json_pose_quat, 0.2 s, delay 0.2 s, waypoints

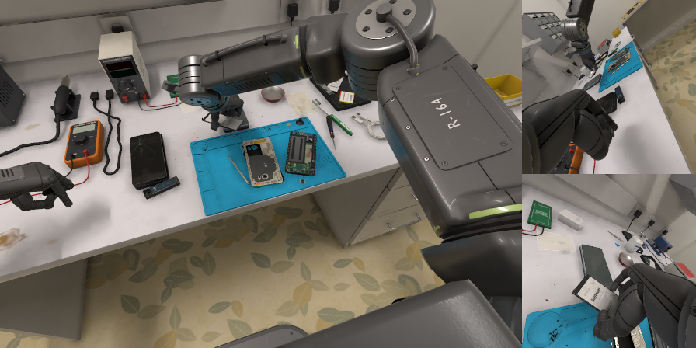R 628 -74 69, 7 8 -99, 74 -68 0, 22, tips 14 15 91, 14 62 92, 6 38 53, -9 37 47, -19 35 43. L 470 259 83, 6 -14 -99, -42 90 -15, 0, tips 17 -37 67, 15 -40 105, 5 -36 62, -8 -34 55, -18 -32 50. Base. Head -17 52. Camera 126 -22 493, 58 -18 -79, -29 -96 0
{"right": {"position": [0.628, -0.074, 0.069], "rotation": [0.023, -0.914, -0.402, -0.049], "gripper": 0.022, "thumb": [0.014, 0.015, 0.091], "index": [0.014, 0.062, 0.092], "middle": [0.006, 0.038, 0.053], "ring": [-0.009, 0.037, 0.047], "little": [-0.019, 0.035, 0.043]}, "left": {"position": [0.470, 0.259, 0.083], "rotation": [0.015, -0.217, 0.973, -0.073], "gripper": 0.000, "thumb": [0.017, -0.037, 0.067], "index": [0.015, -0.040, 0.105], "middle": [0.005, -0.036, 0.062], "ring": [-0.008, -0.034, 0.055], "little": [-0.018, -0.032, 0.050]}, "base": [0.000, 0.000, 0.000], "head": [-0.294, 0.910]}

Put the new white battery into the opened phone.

{"right": {"position": [0.628, -0.073, 0.069], "rotation": [0.023, -0.911, -0.409, -0.049], "gripper": 0.007, "thumb": [0.015, 0.030, 0.086], "index": [0.016, 0.048, 0.086], "middle": [0.005, 0.038, 0.054], "ring": [-0.008, 0.036, 0.048], "little": [-0.018, 0.035, 0.043]}, "left": {"position": [0.470, 0.260, 0.083], "rotation": [0.016, -0.219, 0.973, -0.071], "index": [0.014, -0.039, 0.104], "little": [-0.019, -0.032, 0.052]}, "base": [0.038, -0.102, 0.062], "head": [-0.296, 0.909]}
